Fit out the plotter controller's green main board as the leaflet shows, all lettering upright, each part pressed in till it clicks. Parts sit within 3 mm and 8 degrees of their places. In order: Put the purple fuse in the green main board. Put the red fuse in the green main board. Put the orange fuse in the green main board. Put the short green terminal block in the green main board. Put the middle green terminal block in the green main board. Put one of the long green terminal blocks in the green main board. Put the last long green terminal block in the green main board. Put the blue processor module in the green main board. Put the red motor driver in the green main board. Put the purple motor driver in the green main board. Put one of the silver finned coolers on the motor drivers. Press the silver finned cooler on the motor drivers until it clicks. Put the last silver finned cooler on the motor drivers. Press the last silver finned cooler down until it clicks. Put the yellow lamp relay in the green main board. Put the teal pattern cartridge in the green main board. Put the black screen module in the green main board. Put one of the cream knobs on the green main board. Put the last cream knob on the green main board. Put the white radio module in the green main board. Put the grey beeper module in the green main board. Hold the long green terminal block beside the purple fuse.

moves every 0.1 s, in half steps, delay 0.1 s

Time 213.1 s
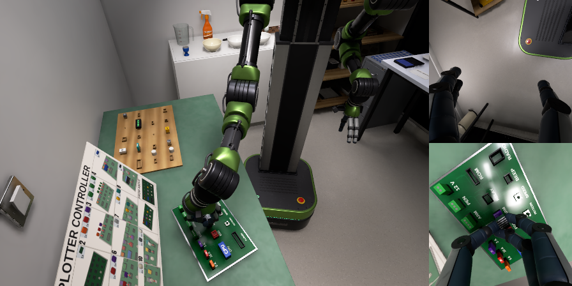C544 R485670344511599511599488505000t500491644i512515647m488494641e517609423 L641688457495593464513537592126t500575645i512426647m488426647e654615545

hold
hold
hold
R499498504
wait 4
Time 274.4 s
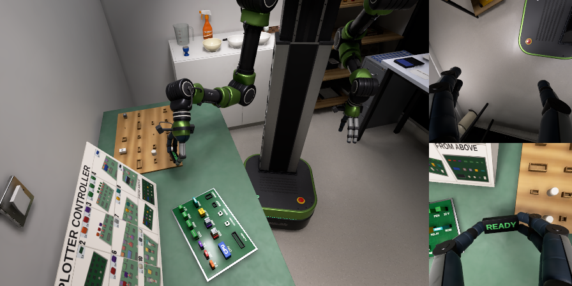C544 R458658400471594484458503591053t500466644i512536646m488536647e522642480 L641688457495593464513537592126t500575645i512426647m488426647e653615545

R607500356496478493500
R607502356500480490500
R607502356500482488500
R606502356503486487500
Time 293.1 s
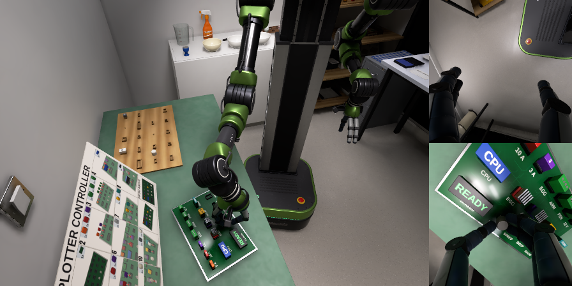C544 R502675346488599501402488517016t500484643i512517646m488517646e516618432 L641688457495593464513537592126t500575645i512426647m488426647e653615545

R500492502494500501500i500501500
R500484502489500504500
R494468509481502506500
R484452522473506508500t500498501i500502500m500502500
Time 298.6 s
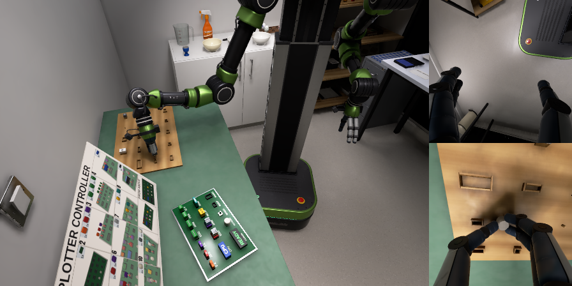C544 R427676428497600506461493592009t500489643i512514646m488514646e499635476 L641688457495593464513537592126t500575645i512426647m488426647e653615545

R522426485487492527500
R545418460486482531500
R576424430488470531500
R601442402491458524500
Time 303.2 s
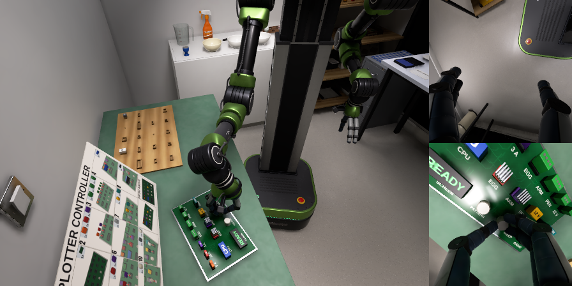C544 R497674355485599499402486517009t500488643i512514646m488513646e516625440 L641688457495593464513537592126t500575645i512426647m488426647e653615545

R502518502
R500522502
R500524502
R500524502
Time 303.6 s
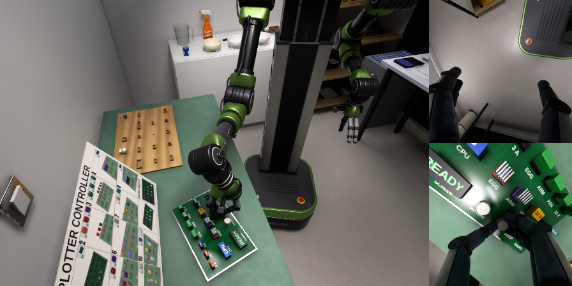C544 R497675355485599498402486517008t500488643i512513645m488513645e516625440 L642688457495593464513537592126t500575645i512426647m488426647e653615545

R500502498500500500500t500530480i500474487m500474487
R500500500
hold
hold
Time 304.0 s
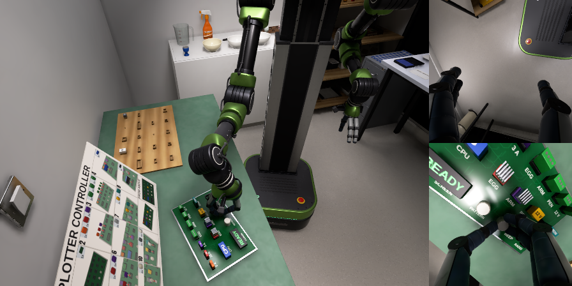C544 R497675355485599498403485517008t500488643i512514645m488513645e517625440 L642688457495593464513537592126t500575645i512426647m488426647e653615545

Rt500529482
hold
Rt500528483i500475487m500475487
R500502502t500514493i500487495m500487495
R500500502500498498500t500499500i500500501m500500501
Rt500499500i500501500m500501500
Rt500498500i500502500m500503500
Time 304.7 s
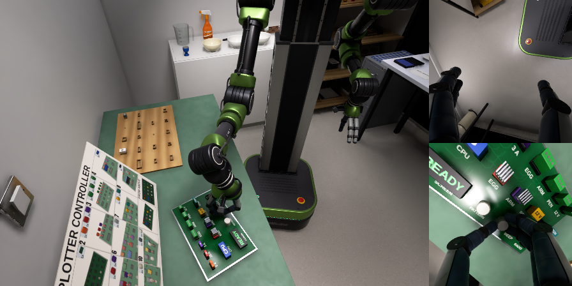C544 R497675355485599498402486516012t500486643i512515646m488515646e517625440 L641688457495593464513537592126t500575645i512426647m488426647e653615545

Rt500498499i500503499m500503499
Rt500498500
hold
Rm500501500
R500494502
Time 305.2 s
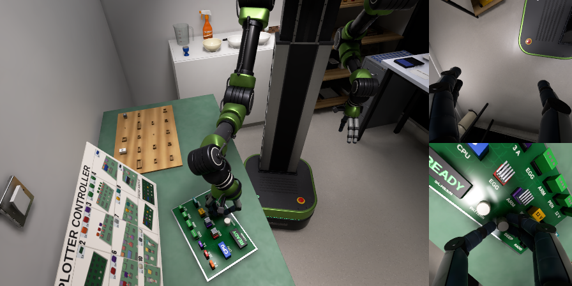C544 R497675355486599498402486516018t500484643i512518646m488518645e516625440 L641688457495593464513537592126t500575645i512426647m488426647e653615545

R501484504493502504500
R497468507485504505500t500498501i500502501m500502501
R482454520475510507500t500496502
R460444535471516508500t500495502i500502501m500503501
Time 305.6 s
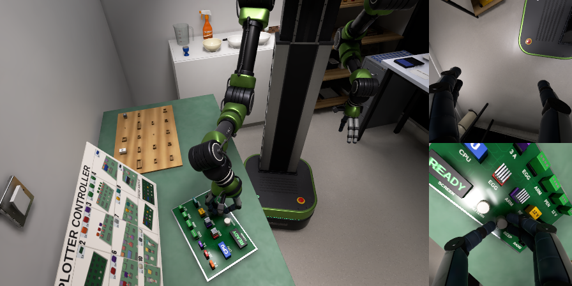C544 R497672356484599494403485518019t500483644i512519646m488519646e517627442 L641688457495593464513537592126t500575645i512426647m488426647e653615545

R426450560473528508500i500502500
R400460579476536505500
R379474596482542502500t500498500i500501500
R368484602486544501500
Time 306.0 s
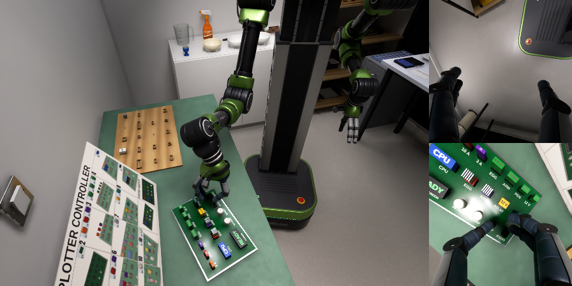C544 R485665364479596482407486535026t500479645i512521646m488521647e517633453 L641688457495593464513537592126t500575645i512426647m488426647e653615545

R364490605490546500500
R362494605494546499500
R363496607496546499500
R360496606498546498500
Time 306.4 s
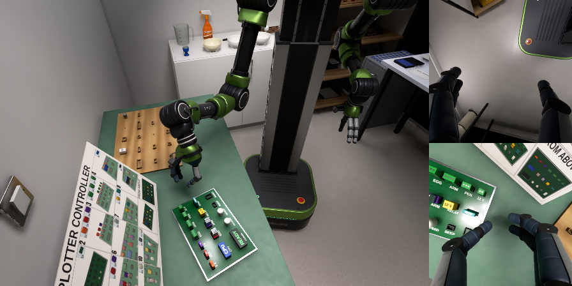C544 R463663381475595482419490557027t500477645i512521646m488521647e513637464 L641688457495593464513537592126t500575645i512426647m488426647e653615545

R360496606497546496500
R360498606497544496500
R362498605499544494500
R362500605501544494500
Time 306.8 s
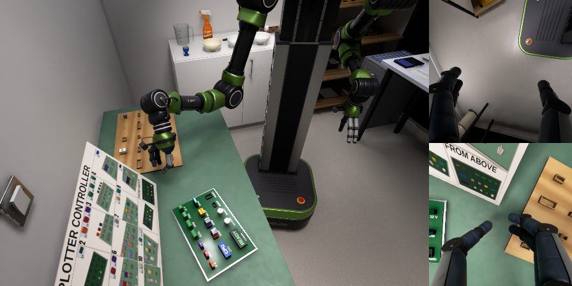C544 R440663397474596487435493576027t500477645i512521646m488521647e507637469 L641688457495593464513537592126t500575645i512426647m488426647e653615545

R360500606502542491500
R360500606502542489500
R360502604501542485500
R365504601502540481500
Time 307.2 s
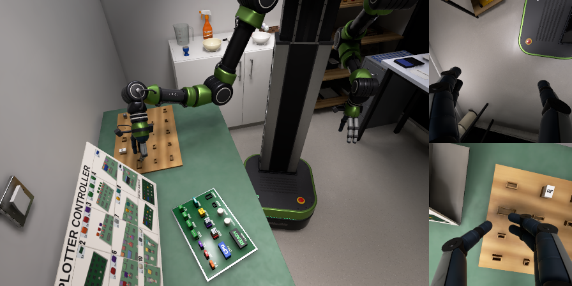C544 R417663414477597493455495589027t500477645i512521646m488521647e497633472 L641688457495593464513537592126t500575645i512426647m488426647e653615545

R378508592503538477500
R396512580505532474500
R426520556507526472500
R454524536507516474500
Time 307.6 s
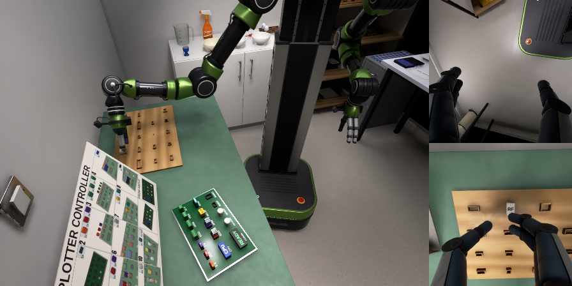C544 R398666428490599499473498596027t500477645i512521646m488521647e481625474 L641688457495593464513537592126t500575645i512426647m488426647e653615545

R479522517505510483500
R491516508502504491500
hold
R502504502
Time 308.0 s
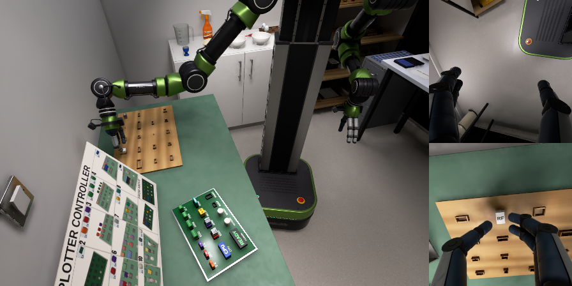C544 R394669432500600502478498598027t500477645i512521646m488521647e473618474 L641688457495593464513537592126t500575645i512426647m488426647e653615545

R502500502
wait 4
R504498499
hold
hold
hold
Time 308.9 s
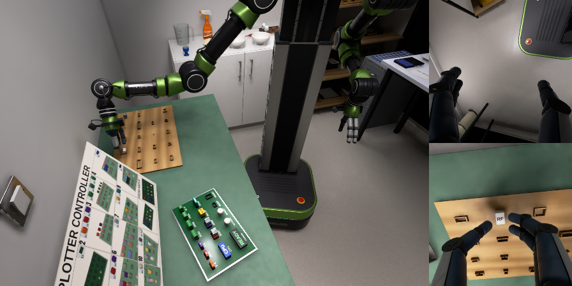C544 R394670432500600502478498598027t500477645i512521646m488521647e472617474 L641688457495593464513537592126t500575645i512426647m488426647e653615545

R502508500
R500518500
R500526500
R500526502
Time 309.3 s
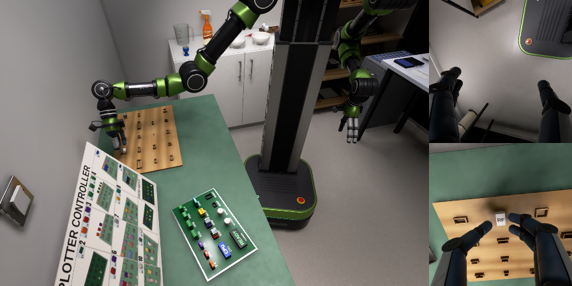C544 R394672431500600502478498598027t500477645i512521646m488521647e472617474 L641688457495593464513537592126t500575645i512426647m488426647e653615545

R502520502
R502514502
hold
R502504500
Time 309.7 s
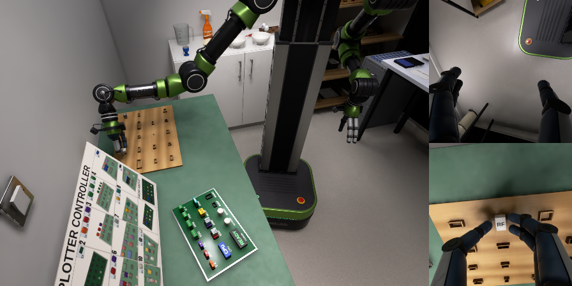C544 R393675431500600502478498598027t500477645i512521646m488521647e472617474 L641688457495593464513537592126t500575645i512426647m488426647e653615545

hold
hold
hold
R500498502t500503500i500496500m500496500
Rt500504500i500495500m500495500
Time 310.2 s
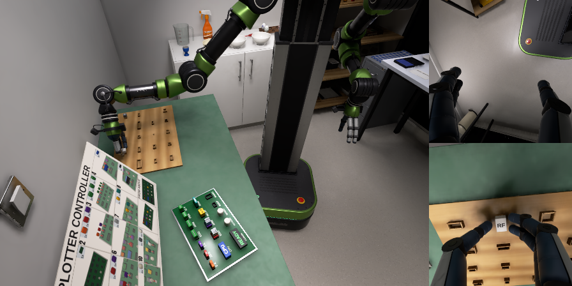C544 R393676431500600502478498598027t500477645i512521646m488521647e472617474 L641688457495593464513537592126t500575645i512426647m488426647e653615545

Rt500504500m500495500
Rt500504500i500495500m500495500
Rt500504500i500495500m500495500
Rt500504500i500495500m500495500
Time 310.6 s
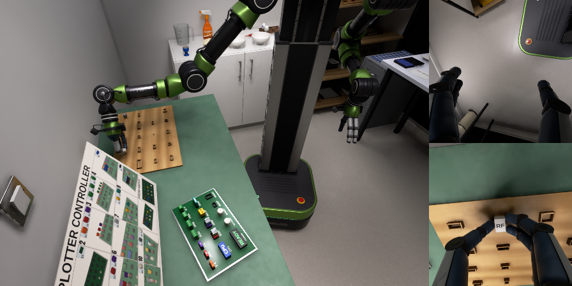C544 R393676432500600502478498598017t500482645i512516647m488516647e472617474 L641688457495593464513537592126t500575645i512426647m488426647e653615545

Rt500505498i500496498m500495498
Rt500519491i500486493m500485493
Rt500530482i500476488m500476487
Rt500533479i500473486m500473485
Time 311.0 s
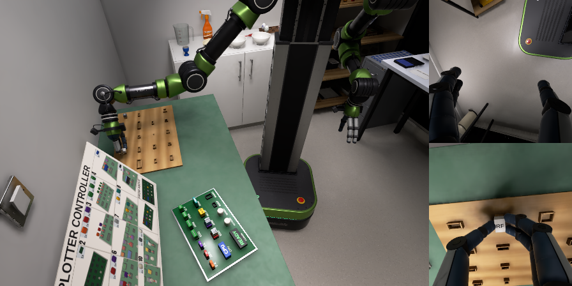C544 R393676432500600502478498598013t500484644i512514646m488514646e472617474 L641688457495593464513537592126t500575645i512426647m488426647e653615545

Rt500532481m500472486
Rt500530482m500472485
R502492502499500504500
R502482502497500513500
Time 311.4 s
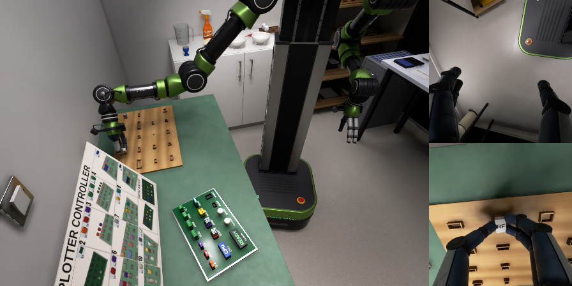C544 R393676432500600502478498598011t500486643i512514646m488514646e472617474 L641688457495593464513537592126t500575645i512426647m488426647e653615545

R508464498494500522500
R517440494490502531500
R541426479489502535500
R575422458488502533500
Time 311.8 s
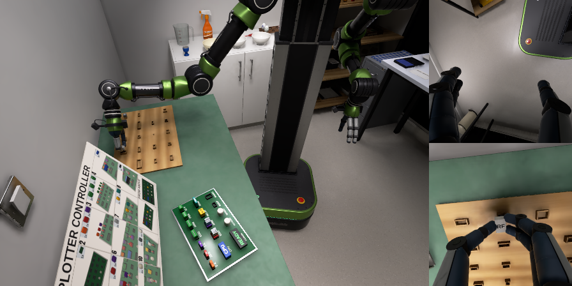C544 R394670431488599498479499598011t500486643i512514646m488514646e478622475 L641688457495593464513537592126t500575645i512426647m488426647e653615545

R610434437491498524500
R635452420491494516500
R647470409493490507500
R652484406495486503500
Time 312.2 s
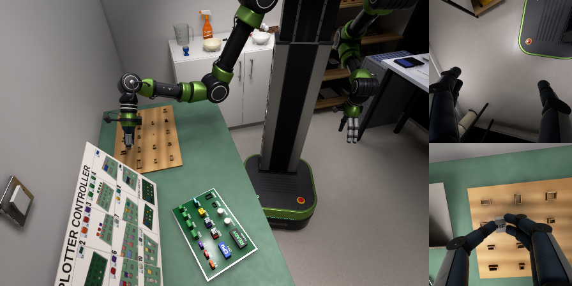C544 R410660421474596492478502597011t500486643i512514646m488514646e494633476 L641688457495593464513537592126t500575645i512426647m488426647e653615545

R652490406496484499500
R654494405497482496500
R654496405499480494500
R654498403501478494500
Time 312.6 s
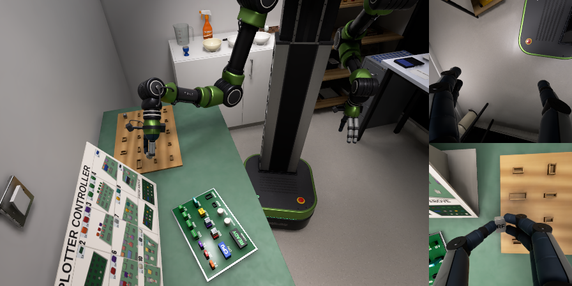C544 R435658405475596488469503595011t500486643i512514646m488514646e507638475 L641688457495593464513537592126t500575645i512426647m488426647e654615545

R652500404500478492500
R652502404502478489500
R650508406503478487500
R650512406507480486500
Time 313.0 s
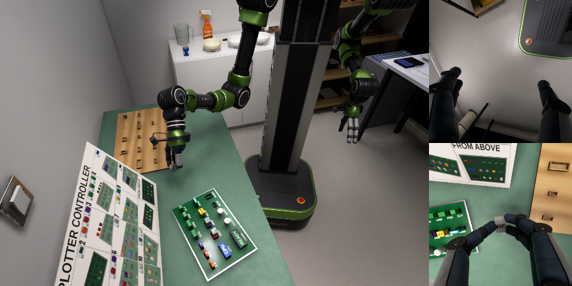C544 R459659390480597487458504591011t500486643i512514646m488514646e515639472 L641688457495593464513537592126t500575645i512426647m488426647e653615545

R639524413513482483500
R621540422518488480500
R590552441523494481500
R556560462525498483500
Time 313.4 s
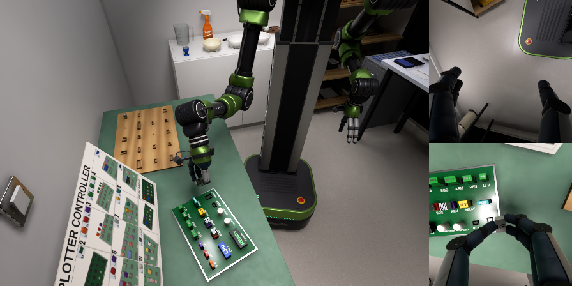C544 R481663376490599493451501587011t500486643i512514646m488514646e518638466 L641688457495593464513537592126t500575645i512426647m488426647e653615545

R531554480520500486500
R513540493t500529483i500472485m500471484
R504522499505502495500
hold
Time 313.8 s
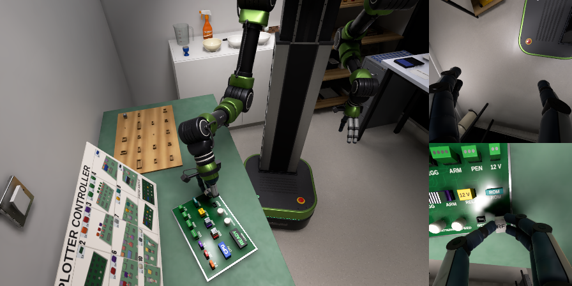C544 R486672372497600504450495587011t500486643i512514646m488514646e518636460 L641688457495593464513537592126t500575645i512426647m488426647e653615545

R500502502
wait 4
R500500502
hold
hold
R500500502504498499500
R500502502510498498500
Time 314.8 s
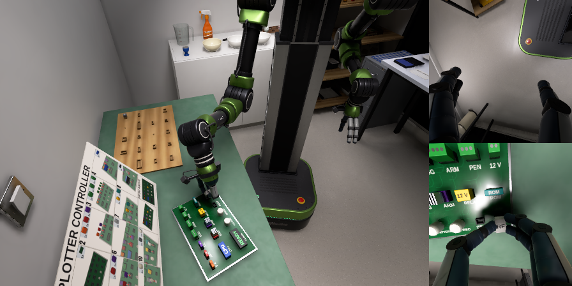C544 R486673372498600504451495587011t500486643i512514646m488514646e518636460 L641688457495593464513537592126t500575645i512426647m488426647e653615545

R500504500
hold
hold
R500500502
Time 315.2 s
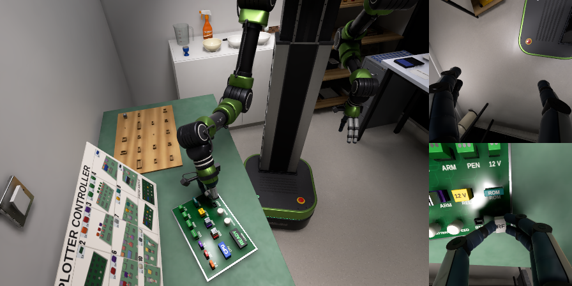C544 R486673372499600509450492586011t500486643i512514646m488514646e517635458 L641688457495593464513537592126t500575645i512426647m488426647e653615545

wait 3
R500500502502500502500
R500502502
R502506502t500529484
R502512502
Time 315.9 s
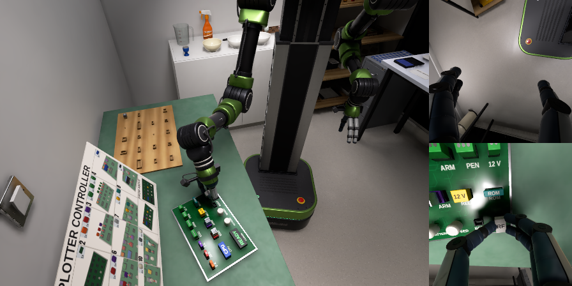C544 R486674373498600509450491586011t500486643i512514646m488514646e517635458 L641688457495593464513537592126t500575645i512426647m488426647e653615545

R500514502
R500516502
R500520502
R500524502
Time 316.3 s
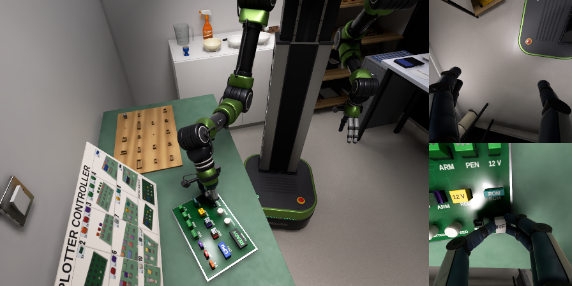C544 R486675372498600510450491586011t500486643i512514646m488514646e517635458 L642688457495593464513537592126t500575645i512426647m488426647e653615545

R503526504
R500524502
hold
R500520502t500531481i500473487m500473486
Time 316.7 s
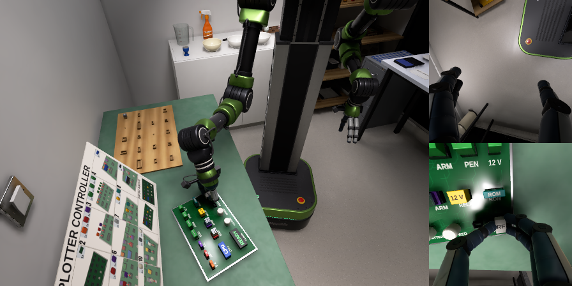C544 R486676372498600509450491586011t500486643i512514646m488514646e517635458 L642688457495593464513537592126t500575645i512426647m488426647e653615545

R500502500
hold
hold
hold
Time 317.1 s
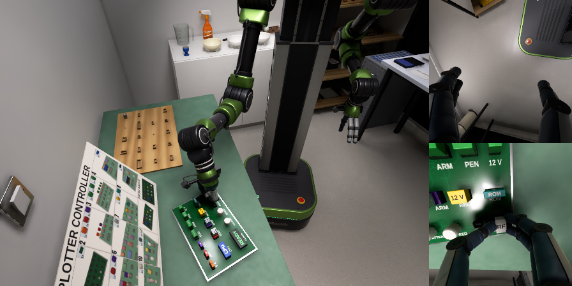C544 R486676372498600510450491586011t500486643i512514646m488514646e517635458 L642688457495593464513537592126t500575645i512426647m488426647e653615545

R500502502
hold
Rt500521490i500481492m500481492
R501502504t500505498i500495499m500495499
R501500504t500499500i500501500m500501500
Rt500498500i500502500m500502500
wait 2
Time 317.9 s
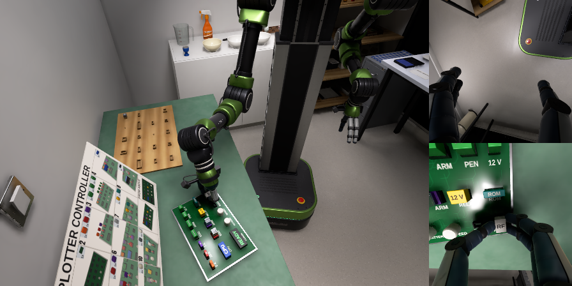C544 R486676373498599510450490586016t500484643i512516646m488516647e517635458 L641688457495593464513537592126t500575645i512426647m488426647e653615545

hold
R500482502492500502500
R501468504480500504500i500501500m500501500
R495454513454500505500
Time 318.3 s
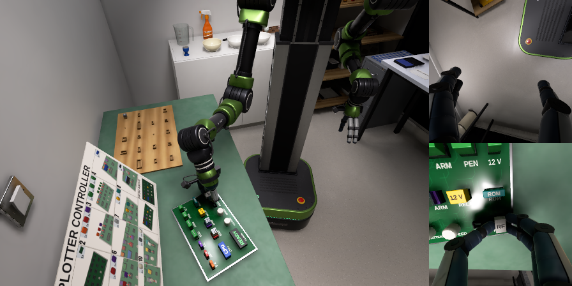C544 R486676373498600509450491586017t500483643i512517646m488517647e517635458 L641688457495593464513537592126t500575645i512426647m488426647e653615545

R487452527429504504500
R466456554405518503500t500498501i500502500m500503500
R445460581392534501500t500497501i500502500
R423468605394556501500t500496502i500502500
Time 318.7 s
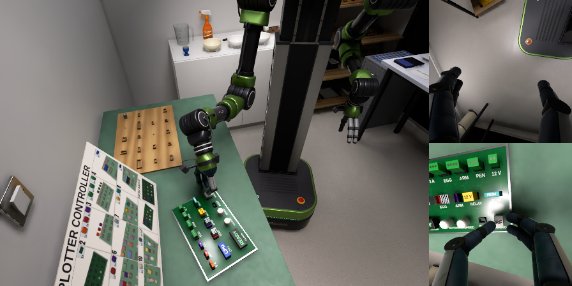C544 R484669375496597477452518586018t500483643i512518646m488518647e522641473 L641688457495593464513537592126t500575645i512426647m488426647e653615545

R407474623404572501500
R396484633422584499500
R389492637438590498500
R385496640453592497500
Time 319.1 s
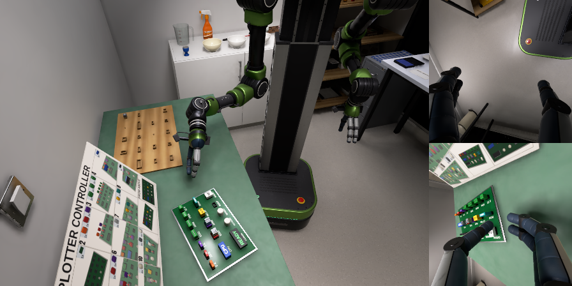C544 R470664391481572433479563575024t500479645i512520646m488520647e541644499 L641688457495593464513537592126t500575645i512426647m488426647e653615545

R383498640463592497500
R382498640473590497500
R382500640478588494500
R382500640484584491500
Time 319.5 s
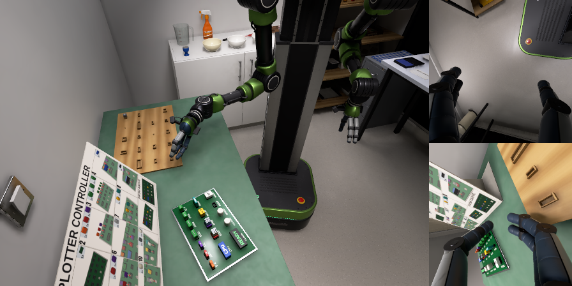C544 R451662412449557435514580559024t500479645i512520646m488520647e554641506 L642688457495593464513537592126t500575645i512426647m488426647e653615545

R381500638487582488500
R381500638491580486500
R381500636491580484500
R381498636490580482500
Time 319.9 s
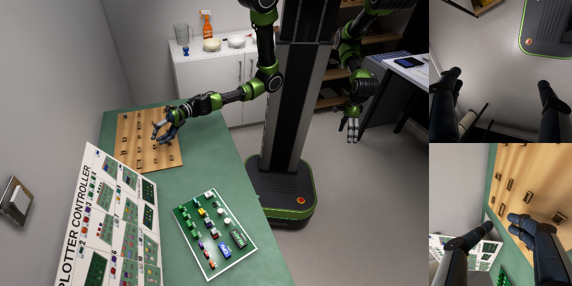C544 R432662435428556458541582539024t500479645i512520646m488520647e556641504 L642688457495593464513537592126t500575645i512426647m488426647e653615545

R379496637490578480500
R377496637491576473500
R377498637489574466500
R376502635489568453500
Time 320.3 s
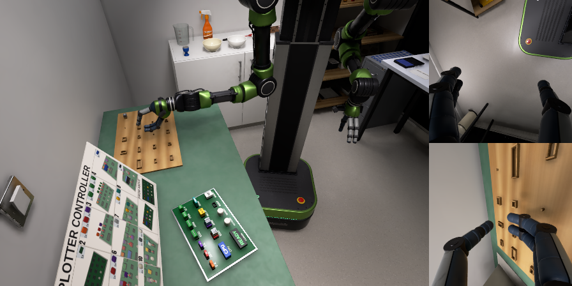C544 R412662457423562487561578512024t500479645i512520646m488520647e546643498 L641688457495593464513537592126t500575645i512426647m488426647e653615545

R378502635486562442500
R380502631483550424500
R384502623479534406500
R402502601477512397500
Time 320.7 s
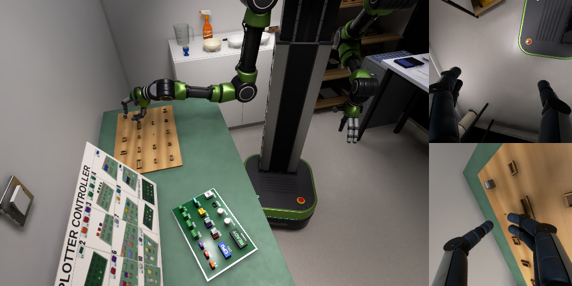C544 R392664479443582506580557482024t500479645i512520646m488520647e521643490 L641688457495593464513537592126t500575645i512426647m488426647e653615545

R426502576475494397500
R455502548476484411500
R477502527480484431500
R494504511487488456500
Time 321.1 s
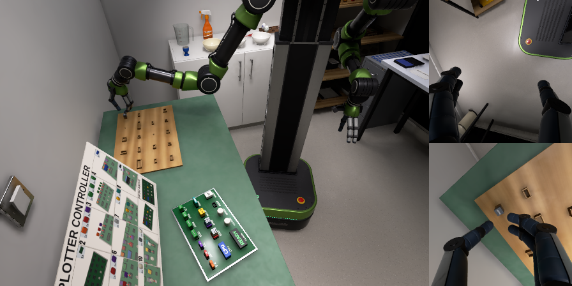C544 R379666493495600495597504475024t500479645i512520646m488520647e484629492 L641688457495593464513537592126t500575645i512426647m488426647e653615545

R501506504
hold
hold
hold
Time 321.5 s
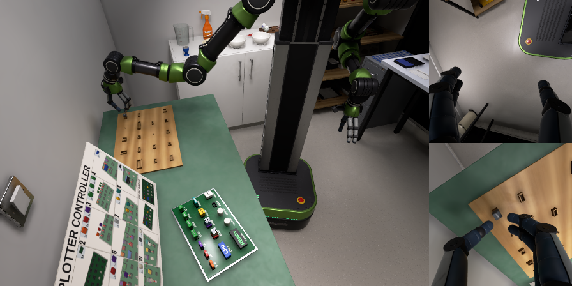C544 R379667494515598490597484481024t500479645i512520646m488520647e473621494 L641688457495593464513537592126t500575645i512426647m488426647e653615545

R500500500
hold
hold
R500506500
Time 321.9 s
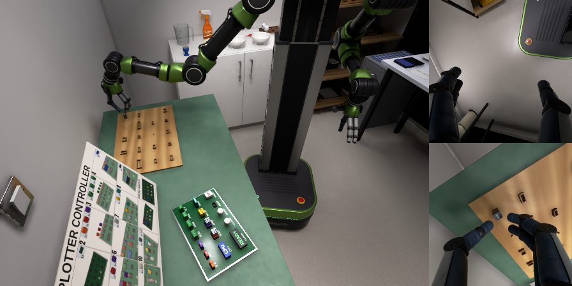C544 R379667494515598490597484481024t500479645i512520646m488520647e473621495 L641688457495593464513537592126t500575645i512426647m488426647e653615545

R500516498
R498524498500502500500
R498526498
R498528498
